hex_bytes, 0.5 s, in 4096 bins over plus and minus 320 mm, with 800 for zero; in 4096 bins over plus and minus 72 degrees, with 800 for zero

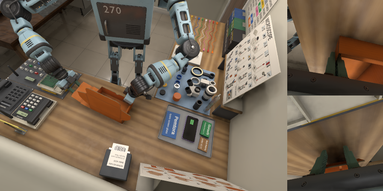R -336 784 506, 52 82 -23, 40 0 92, 42. L -49 770 448, -34 93 15, -40 0 -92, 3. Base. Camera 1612, 6 85 53, 100 -7 0

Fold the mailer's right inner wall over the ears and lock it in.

6EC7FC7958008008009F47F88008257FE8767F7FF7800800800
